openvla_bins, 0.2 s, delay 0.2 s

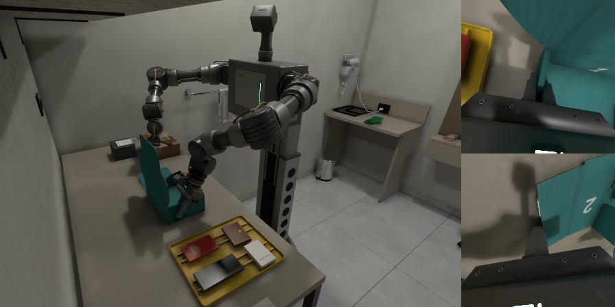R -394 80 1219, -15 99 6, 61 14 -78, 0. L -192 219 917, -45 89 10, -56 -37 74, 9. Base. Camera 633, 2 -90 -43

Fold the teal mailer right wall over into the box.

132 116 117 102 135 116 1 128 129 128 128 128 128 15 128 128 128
